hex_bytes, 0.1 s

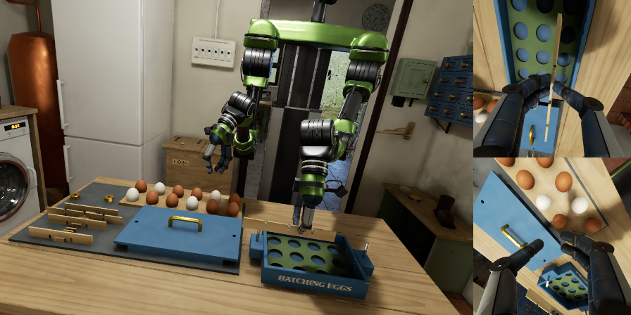R -35 321 816, -9 99 -11, 64 14 76, 25, tips 0 -22 145, 12 20 146, -12 20 146. L 206 355 571, 1 99 11, -9 11 -99, 0, tips 0 8 145, 12 -8 146, -12 -8 146. Base. Camera 501, 4 32 95, 99 -12 0

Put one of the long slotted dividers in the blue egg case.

800800800800800800CCA800800800800800800800800800800800800800800800FFF800800800800800800800800800801868802
